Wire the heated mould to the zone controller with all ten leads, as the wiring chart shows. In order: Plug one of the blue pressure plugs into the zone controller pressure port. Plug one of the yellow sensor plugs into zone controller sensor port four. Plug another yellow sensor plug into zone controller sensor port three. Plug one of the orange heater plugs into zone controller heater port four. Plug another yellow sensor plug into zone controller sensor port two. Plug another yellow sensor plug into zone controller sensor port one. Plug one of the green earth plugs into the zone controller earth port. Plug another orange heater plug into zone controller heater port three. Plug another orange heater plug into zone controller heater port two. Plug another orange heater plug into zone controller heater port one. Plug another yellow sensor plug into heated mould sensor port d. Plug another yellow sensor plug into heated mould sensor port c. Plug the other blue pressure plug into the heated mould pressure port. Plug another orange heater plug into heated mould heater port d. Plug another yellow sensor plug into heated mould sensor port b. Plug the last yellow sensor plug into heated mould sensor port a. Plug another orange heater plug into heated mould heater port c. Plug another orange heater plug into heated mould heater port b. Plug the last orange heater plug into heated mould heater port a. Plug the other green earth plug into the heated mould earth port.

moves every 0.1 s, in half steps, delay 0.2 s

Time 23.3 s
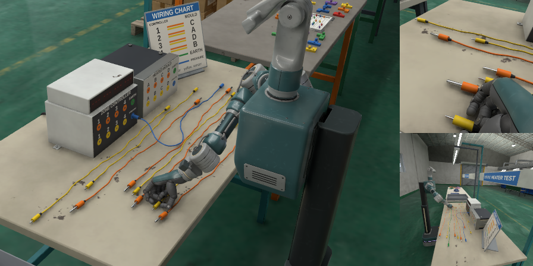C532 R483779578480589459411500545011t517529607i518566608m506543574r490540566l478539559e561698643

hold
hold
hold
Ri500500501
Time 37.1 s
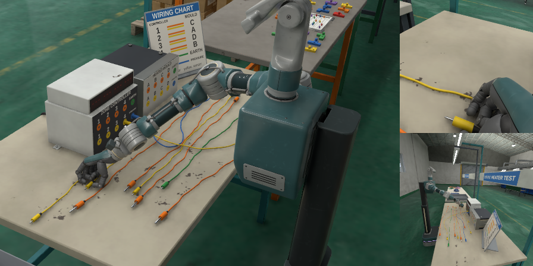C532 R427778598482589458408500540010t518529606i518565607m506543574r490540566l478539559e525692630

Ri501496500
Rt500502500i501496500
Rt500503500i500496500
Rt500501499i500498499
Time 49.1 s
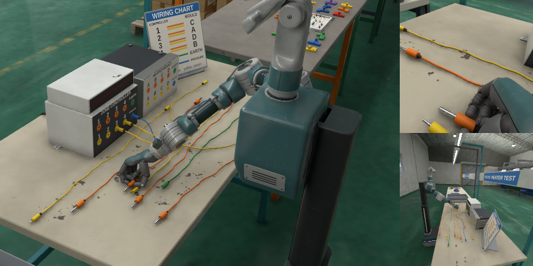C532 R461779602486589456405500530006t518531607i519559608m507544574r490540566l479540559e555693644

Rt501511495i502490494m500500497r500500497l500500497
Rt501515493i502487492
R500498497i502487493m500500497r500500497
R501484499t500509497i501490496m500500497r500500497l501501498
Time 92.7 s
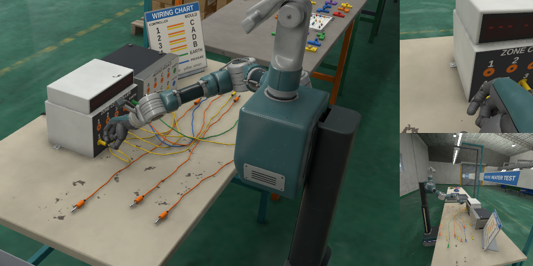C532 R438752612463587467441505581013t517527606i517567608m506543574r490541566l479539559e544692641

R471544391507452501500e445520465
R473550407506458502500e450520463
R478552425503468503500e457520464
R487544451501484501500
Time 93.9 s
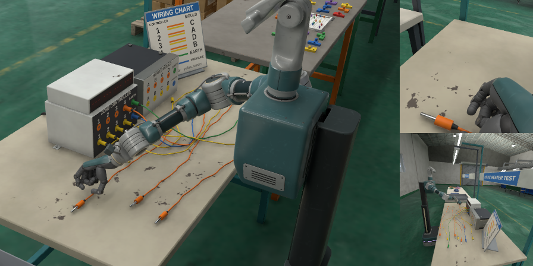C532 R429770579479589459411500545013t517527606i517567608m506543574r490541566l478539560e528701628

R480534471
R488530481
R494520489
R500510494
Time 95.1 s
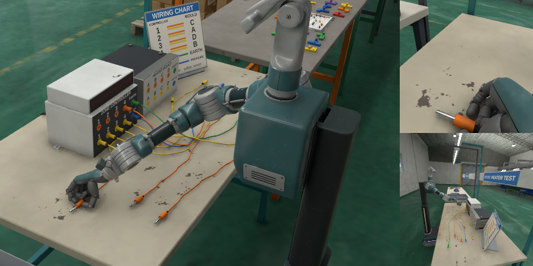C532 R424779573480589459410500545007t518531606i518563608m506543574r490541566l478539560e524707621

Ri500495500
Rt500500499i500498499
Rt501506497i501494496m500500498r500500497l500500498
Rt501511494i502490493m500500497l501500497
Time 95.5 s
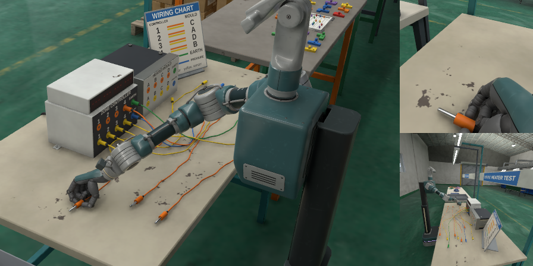C532 R424779573480589459410500545005t517531606i518559608m506543574r490541566l478539560e524707621

Rt501512494i502489493m500500497r500500497
R501496499t501513495i502487494m500500497r500500497l501501497
R501480499m500500497r500500497
R504460504501504501500m500500497r500500497l501500498e500476518
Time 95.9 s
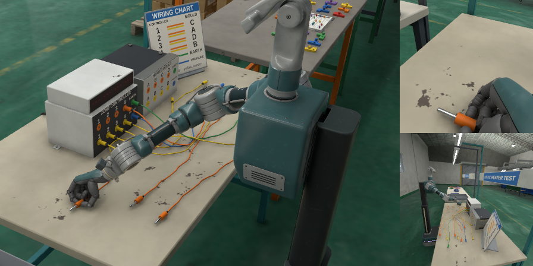C532 R424779573480589459410500545002t517534605i518559607m506543571r490541563l479539556e524707621

R514430523503520500500t502512494m500500497r500500497l500500498
R526410549501538499500
R537414573501550499500i503487492m500500497r500501497l500500498e538476542
R544432589503554497500e541478539
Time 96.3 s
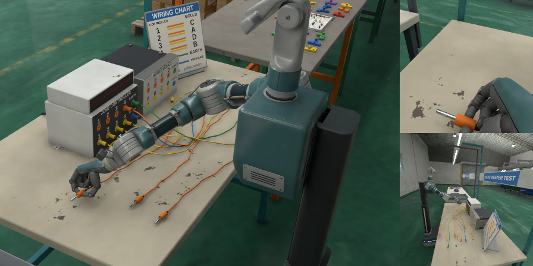C532 R426765579474589463418500557002t517534606i518559608m507543567r490540559l479540554e527702627

R547448601503556497500m500500497l500501498e542482534
R549462605503556497500m500501498r499501498e542484532
R549472608503556497500e540486527
R549476610501556499500e538488523
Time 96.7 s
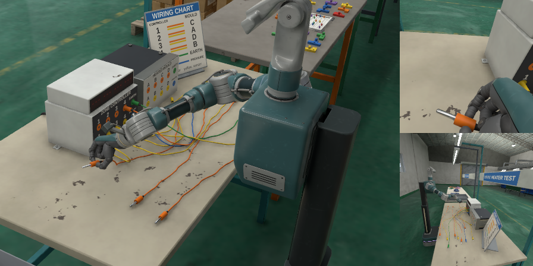C532 R436753600463590477447500585002t517534606i518558608m507544564r490542557l479541551e536697635

R550480609503556500500e535490521
R550482609504556498500e529492515
R549482610503556497500e523490513
R549482610503556497500e521486513
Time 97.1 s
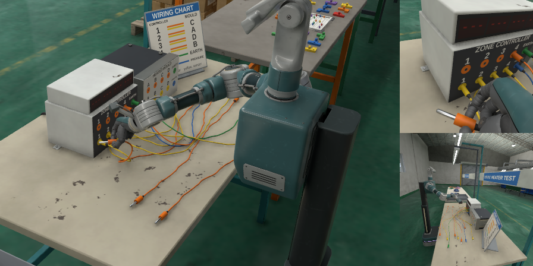C532 R447749625458590495486499599002t518534605i518558608m507544563r490542556l478541551e544695640

R548484609503556497500
R542486607503554497500
R526504598503548497500
R505520579503538500500
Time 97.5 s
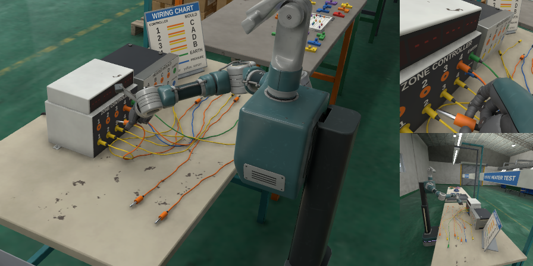C532 R457746650461591513527498596002t518534605i518558608m507544563r490542556l478541551e548693642

R490528547503522500500e474506487
R487524521
R493510505
R499502499
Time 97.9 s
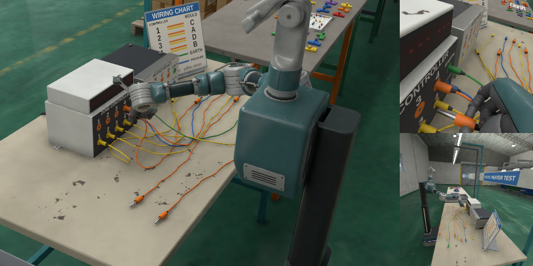C532 R456751662465591521544496590002t518534605i518558608m507544563r490542556l478541551e544694640

hold
hold
R494502498501496501500
R489506498502494504500
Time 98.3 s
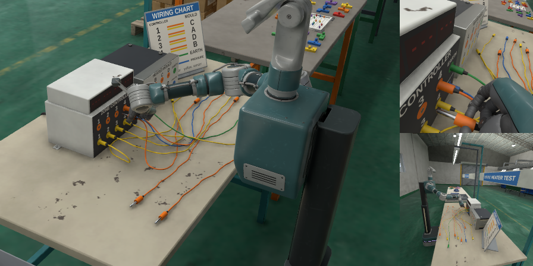C532 R456751662465591521544496590002t518534605i518558608m507544563r490542556l478541551e543695640

R486508501502494504500
R487508502502494504500
R489504501502496504500
R490500502
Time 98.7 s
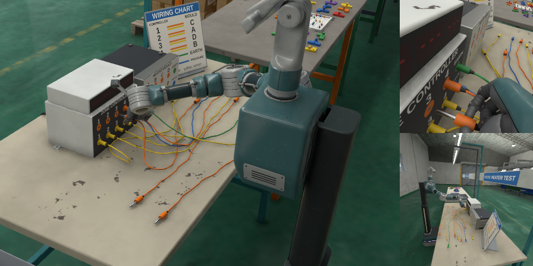C532 R453753663461590521540496592002t518534605i518558608m507544563r490542556l478541551e543696639

R490498502
R490498502
hold
R499496499
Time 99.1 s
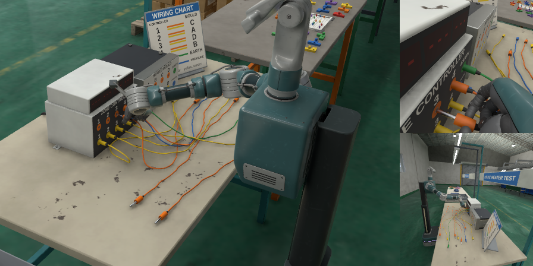C532 R450753664460589521540496592002t518534605i518559608m507544563r490542556l478541551e541696638

hold
hold
R497500497t502514493i503484490r500501500l500501500
R494500498t503521488i505479484
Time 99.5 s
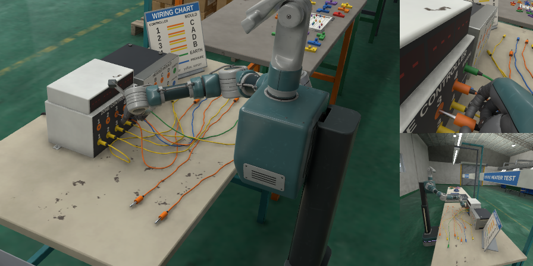C532 R450753664460589521540496592002t518534605i518558608m507544563r490542556l478541551e541696638

R489498501
R483496504500498500500t503523487i505477483m500501499
R478498504
R472498505
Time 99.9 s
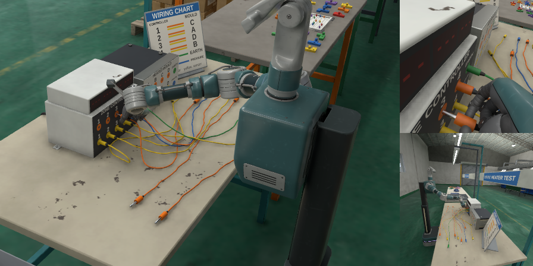C532 R449753665461590521540496592002t517535605i518558607m507545563r490543556l478542551e539696637

R466498502
R462500501
R459498501
R456500504
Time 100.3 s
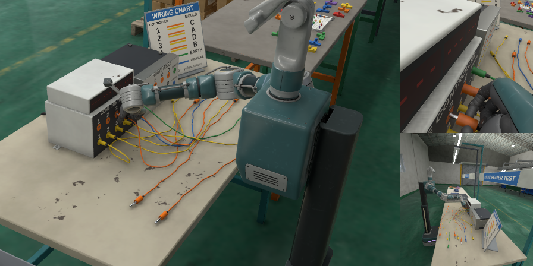C532 R446753666461590521540496591002t516535604i518559607m507545562r490543556l478542551e536696635

R467502501
R477500496
R484500500
R493500502
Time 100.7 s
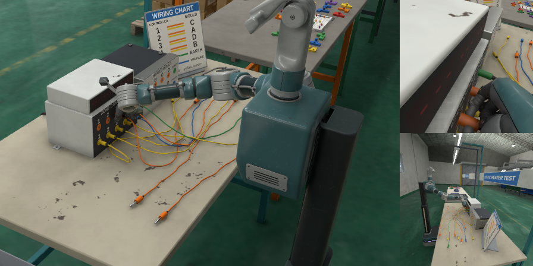C532 R443753667461589521541496591002t515536604i518559607m507545562r490543556l478542551e533696633

R493500502
hold
hold
R496500496t504517491i504481489
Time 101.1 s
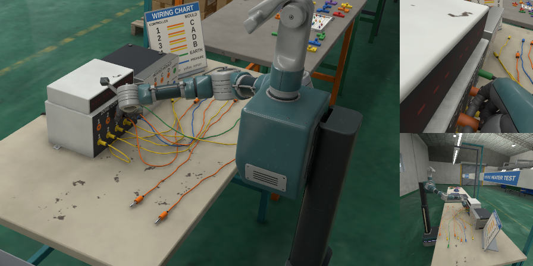C532 R443753667460589521540496592002t515535604i518559607m507545562r490543556l478542551e534696634

R501500493t501506498i501493497e505494507
R502500494t500499500i500499500
R504498493i500501500
R509484490t500498500
R516470482500496500500t499497500i500501499
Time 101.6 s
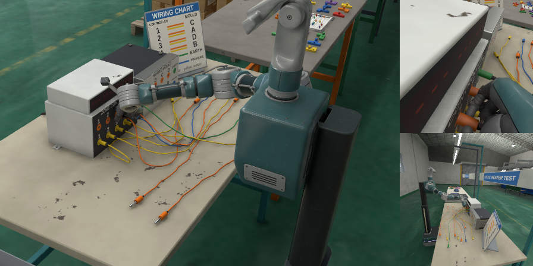C532 R444753667460589521539496592004t516534604i518561608m507545562r490543556l478542551e535695636

R529460456500480500500t499494500i499505498m500499502r500499501l500499501
R541464427500462500500t500495501i499505498m500499505r500498504l500500503
R544484414499452499500t502496502i500504500m500499506r500499503l500499504e574488531
R541504408497446500500m500500506r500499507l501497504e567488524
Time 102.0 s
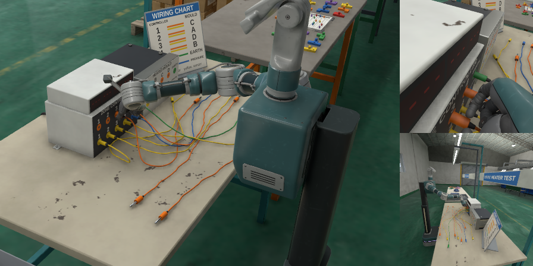C532 R448747660458589516530497595010t515530604i518565607m507545563r490542557l478541552e545693641

R537514404497444500500i500500501m500500506l501498504e563492519
R537514404497446500500m500500505l501499504e559492515
R535514406499446499500r500500502
R535512406497446500500r500500502
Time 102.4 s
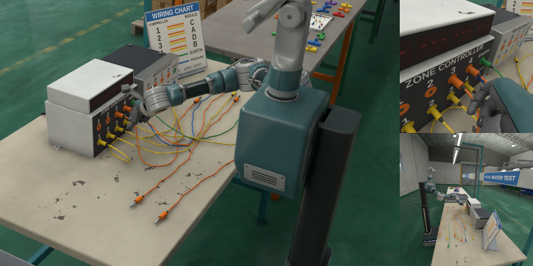C532 R456748641456590498491498600014t517527606i517567608m507544571r490540564l478539557e558691645

R535516406497446500500m500500501
R536516409499444501500l500500501
R536522409497444500500
R531526410497446500500e521496503
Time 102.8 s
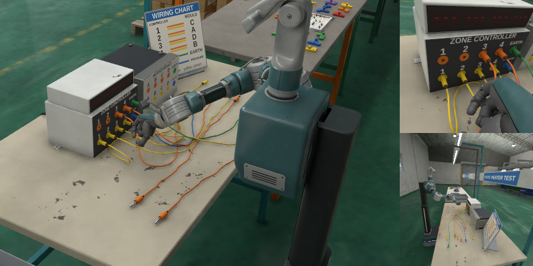C532 R463751620460590480453499588014t517527606i517567608m507544574r490540566l479539559e567690647

R529538413497446500500e510498501
R525544418497446500500e501504499
R518552428499454499500e493514496
R511552443500464500500e484518494
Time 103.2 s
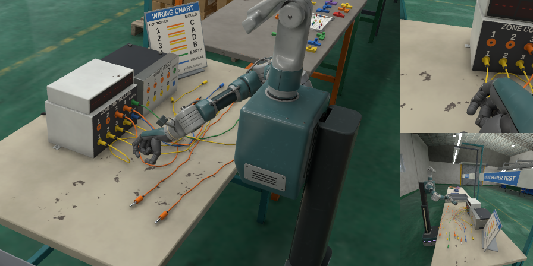C532 R470758601472589465421500562014t517527606i517567608m507544574r490541566l478539560e570691647

R502544462499480501500
R497530476
R499516489500500500500
hold
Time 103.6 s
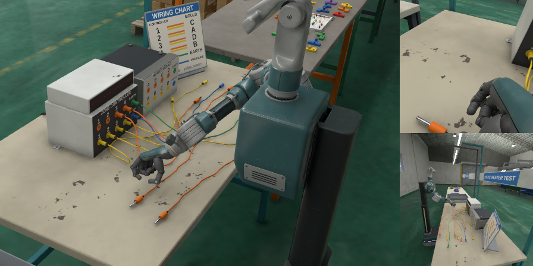C532 R472769591481589459410500543014t517527606i517567608m507544574r490541566l478539560e566695645

hold
hold
R495510485500506500500
R490520472500514500500
R487530467500516500500
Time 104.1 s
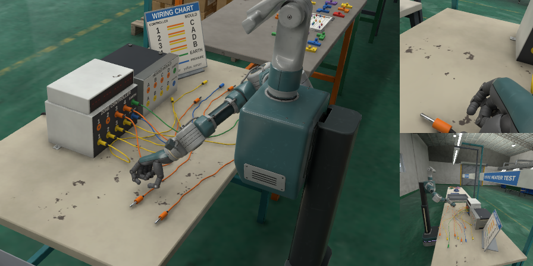C532 R472770590480589459410500544014t517527606i517567608m507544574r490541566l478539560e566697644

R487534470500516500500
R490530478
R495522488
R498510496
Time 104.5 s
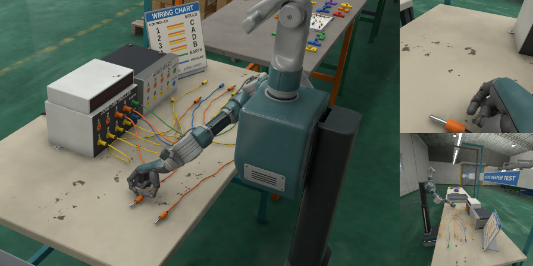C532 R469777583476589461415501553014t517527606i517567608m507544574r490541566l478539560e562706639

hold
hold
R501500496t500505500i500495500
hold
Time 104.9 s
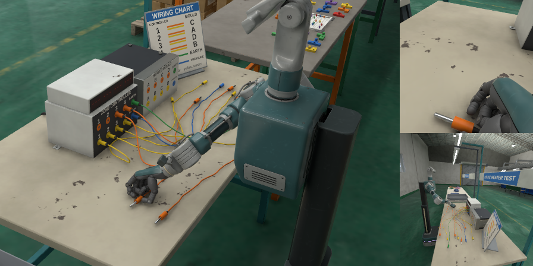C532 R468779583476589461415500553014t517527606i517567608m507544574r490541566l478539560e561707638

R500502497i501495500
R500502497i501495500
Ri501495500
Ri500495500
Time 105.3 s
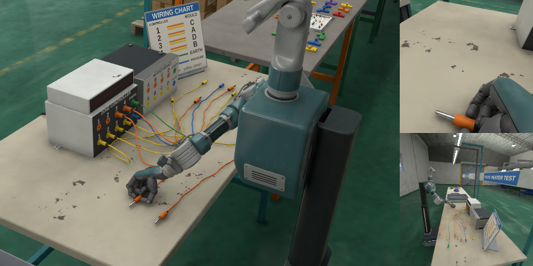C532 R468779583476589461415500553006t517532606i518562608m507544574r490541566l478539560e561708638

Rt501503498i501495497m500500499r500500499l501500499
R500498497t502510495i502490494m500500497r500500497l501500497
R501484499t502515492i503486491e496486507
R500462503503504500500t501514493m500500497r500500497l501500497
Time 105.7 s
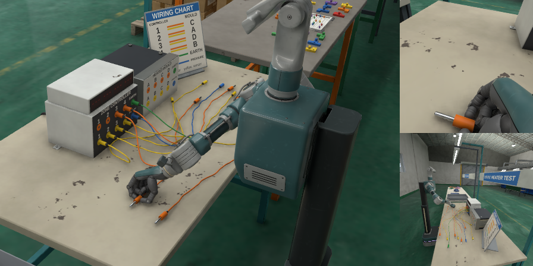C532 R468779583476589461415500553004t517532606i519559608m507544573r490541566l479539559e561708638

R499436513503520500500i502487493m500500497r500500497l501501497
R496418526501536499500m500500497
R493420544501546499500m500500497r500500497l500500498e496480510
R489432560503550497500m500500497r500500497l500500498e491480508
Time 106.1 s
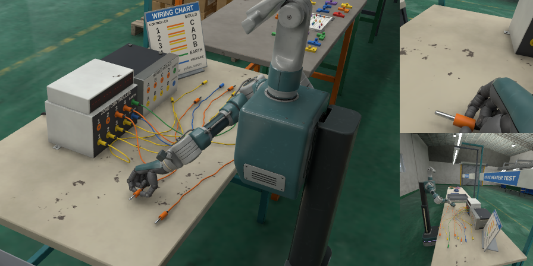C532 R468769585472589465421500561002t517534606i522558608m507544569r490540562l479540555e561704640

R487446572503552497500e490486505
R485458577503552497500t504513493m500500497r500501497l500501498e487490502
R484466585504552498500e486494501
R482472586503552500500e482494500
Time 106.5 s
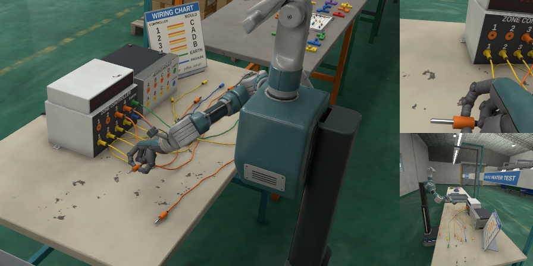C532 R465756599463590478449500586002t515534606i524557608m507544566r490540559l479540553e559701641

R482476586503552500500m500501498r500501499l500501499e476494497
R482478586504552498500
R482480586504552498500
R480480586503552497500t505513492r499501499
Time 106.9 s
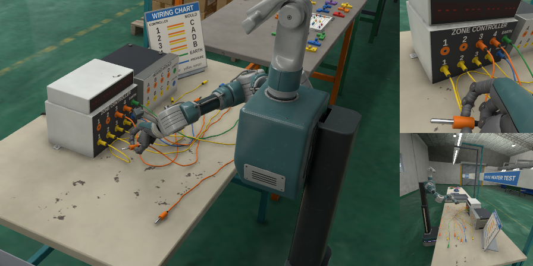C532 R461750619458591495485499599002t516534606i524557608m507545563r490542557l478541551e554700641

R480482589503554497500
R478486585504552498500
R470504570503544500500e448500480
R466522553503534500500
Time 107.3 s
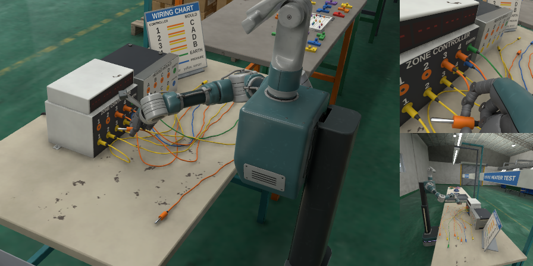C532 R457746639461591512525497597002t516534606i525557608m507545563r490542556l478541551e546700638

R471526533503518500500
R480522514
R492510503
hold
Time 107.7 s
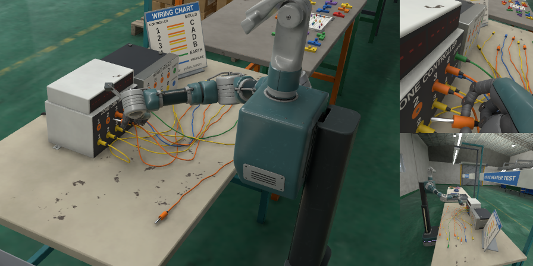C532 R451750650465591521544496590002t516534606i525557608m507545563r490542556l478541551e538702634

hold
R501500496t505513492i497487492r500501500
hold
hold
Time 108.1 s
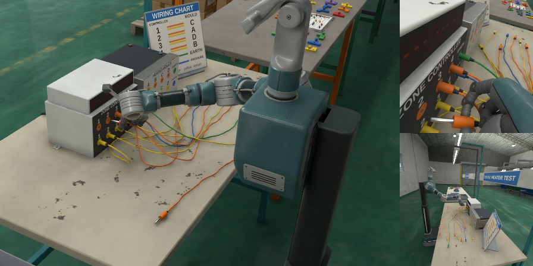C532 R450751650465591521544496590002t517534606i524557608m507545563r490542556l478541551e537702634

Ri502487493
hold
hold
R501498499500502500500t501512493i493487491
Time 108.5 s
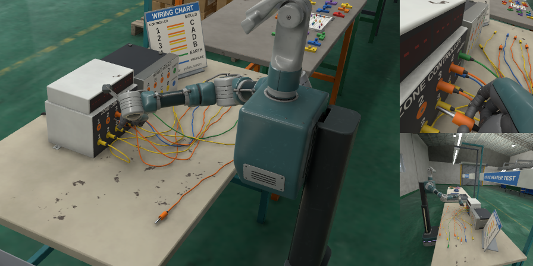C532 R450751650465591521544496590003t521534606i524558609m507545563r490543556l478541551e537702634

Rt502508496i492491494r500500499
Rt502506497i493493496
Rt502505497i497493496
Ri501493497
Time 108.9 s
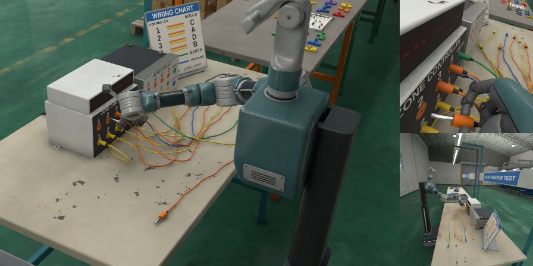C532 R450751650465591521544496590003t519534606i520558608m507545563r490543556l478541551e537702633

R501498496t500505497
hold
R497500497500496500500
R493504499500488500500
